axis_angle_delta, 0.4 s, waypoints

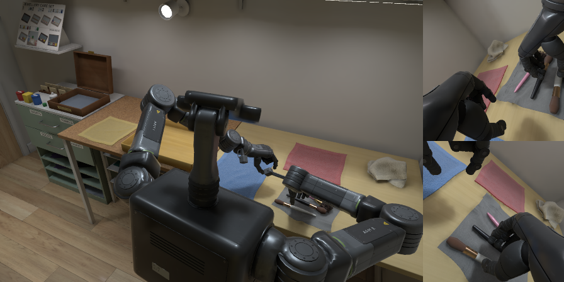R 534 -85 806, 7 0 -100, 100 3 7, 27, tips 15 26 125, 21 68 126, 4 68 126, -13 69 122, -27 71 109. L 579 48 863, 24 -25 -94, -65 68 -34, 21, tips 15 -21 124, 15 -72 126, 6 -44 75, -10 -40 66, -21 -39 60. Base. Camera -337 -272 1602, 71 46 -54, 54 -84 -1

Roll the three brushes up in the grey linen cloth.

right position: -0.1 0.0 -1.5; gripper: 2.7; thumb: 0.0 0.0 0.0; index: 0.0 0.0 0.0; middle: 0.0 0.0 0.0; ring: 0.0 0.0 0.0; little: 0.0 0.0 0.0
left position: -0.1 0.0 0.0; thumb: 0.0 0.0 0.0; index: 0.0 0.1 0.0; middle: 0.0 0.0 -0.1; ring: 0.0 0.1 0.0; little: 0.0 0.0 0.0
base: 0.0 0.0 0.0
